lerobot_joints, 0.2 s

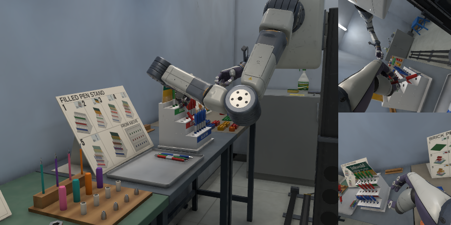R joints 15 97 -56 129 -119 -6 -103, 389 -250 1072, 5 82 -57, 99 -11 -8, 30, tips 15 24 124, 24 69 126, 7 69 125, -10 40 66, -22 39 60. L joints 11 34 -6 106 -83 93 83, 426 178 1028, 25 -46 -85, 49 82 -30, 0, tips 15 -36 125, 16 -58 126, 7 -44 72, -9 -41 64, -21 -39 58. Torso joints 844. Base. Camera -65 1373 1221, 41 -89 -17, -91 -42 -1
{"right_j1.pos": 14.7, "right_j2.pos": 97.2, "right_j3.pos": -56.3, "right_j4.pos": 129.1, "right_j5.pos": -119.3, "right_j6.pos": -5.9, "right_j7.pos": -103.2, "right_grip.pos": 32, "right_thumb_x.pos": 15.1, "right_thumb_y.pos": 24.0, "right_thumb_z.pos": 123.9, "right_index_x.pos": 23.6, "right_index_y.pos": 69.3, "right_index_z.pos": 125.5, "right_middle_x.pos": 6.6, "right_middle_y.pos": 69.3, "right_middle_z.pos": 125.1, "right_ring_x.pos": -10.1, "right_ring_y.pos": 40.2, "right_ring_z.pos": 66.2, "right_little_x.pos": -21.6, "right_little_y.pos": 38.7, "right_little_z.pos": 59.9, "left_j1.pos": 11.1, "left_j2.pos": 34.2, "left_j3.pos": -6.2, "left_j4.pos": 106.0, "left_j5.pos": -83.3, "left_j6.pos": 93.1, "left_j7.pos": 82.5, "left_grip.pos": 0, "left_thumb_x.pos": 14.9, "left_thumb_y.pos": -35.6, "left_thumb_z.pos": 124.9, "left_index_x.pos": 16.2, "left_index_y.pos": -58.4, "left_index_z.pos": 126.2, "left_middle_x.pos": 6.5, "left_middle_y.pos": -43.7, "left_middle_z.pos": 72.0, "left_ring_x.pos": -9.5, "left_ring_y.pos": -40.8, "left_ring_z.pos": 63.5, "left_little_x.pos": -21.0, "left_little_y.pos": -39.0, "left_little_z.pos": 57.6, "t1.pos": 844.3, "forward.pos": 0.0, "left.pos": 0.0, "turn_left.pos": 0.0}

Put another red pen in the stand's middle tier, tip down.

{"right_j1.pos": 14.7, "right_j2.pos": 97.1, "right_j3.pos": -56.3, "right_j4.pos": 129.0, "right_j5.pos": -119.3, "right_j6.pos": -6.0, "right_j7.pos": -103.2, "right_grip.pos": 32, "right_thumb_x.pos": 15.1, "right_thumb_y.pos": 23.2, "right_thumb_z.pos": 124.8, "right_index_x.pos": 23.6, "right_index_y.pos": 69.3, "right_index_z.pos": 125.5, "right_middle_x.pos": 6.6, "right_middle_y.pos": 69.3, "right_middle_z.pos": 125.0, "right_ring_x.pos": -10.2, "right_ring_y.pos": 40.3, "right_ring_z.pos": 65.9, "right_little_x.pos": -21.4, "right_little_y.pos": 38.6, "right_little_z.pos": 59.9, "left_j1.pos": 13.1, "left_j2.pos": 29.7, "left_j3.pos": -8.0, "left_j4.pos": 106.0, "left_j5.pos": -83.5, "left_j6.pos": 92.8, "left_j7.pos": 65.8, "left_grip.pos": 0, "left_thumb_x.pos": 15.8, "left_thumb_y.pos": -39.7, "left_thumb_z.pos": 123.9, "left_index_x.pos": 16.6, "left_index_y.pos": -55.1, "left_index_z.pos": 125.3, "left_middle_x.pos": 6.5, "left_middle_y.pos": -43.8, "left_middle_z.pos": 72.3, "left_ring_x.pos": -9.5, "left_ring_y.pos": -40.9, "left_ring_z.pos": 63.6, "left_little_x.pos": -20.7, "left_little_y.pos": -39.0, "left_little_z.pos": 57.6, "t1.pos": 844.7, "forward.pos": 0.0, "left.pos": -0.1, "turn_left.pos": 0.0}
